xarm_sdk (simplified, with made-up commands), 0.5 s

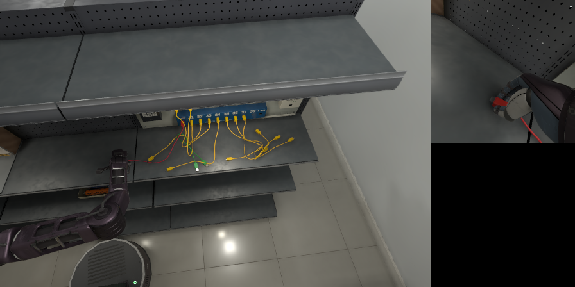R 410 -418 1064, 6 26 -96, 100 3 7, 13, tips 13 28 104, 18 53 105, 3 53 105, -10 49 102, -23 49 91. Base. Camera -145 -757 2001, 48 -13 -87, -28 -96 -1
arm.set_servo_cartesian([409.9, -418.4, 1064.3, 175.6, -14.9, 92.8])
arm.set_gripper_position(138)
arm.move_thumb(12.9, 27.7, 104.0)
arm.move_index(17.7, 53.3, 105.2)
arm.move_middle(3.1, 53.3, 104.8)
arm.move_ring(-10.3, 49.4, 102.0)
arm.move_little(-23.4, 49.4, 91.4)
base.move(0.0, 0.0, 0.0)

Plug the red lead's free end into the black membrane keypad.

arm.set_servo_cartesian([409.8, -418.7, 1071.3, 175.7, -15.1, 92.7])
arm.set_gripper_position(0)
arm.move_thumb(14.3, 45.2, 97.8)
arm.move_index(17.3, 41.9, 101.4)
arm.move_middle(3.5, 47.4, 102.7)
arm.move_ring(-10.3, 48.0, 102.0)
arm.move_little(-23.5, 49.8, 91.4)
base.move(0.0, -0.1, 0.0)
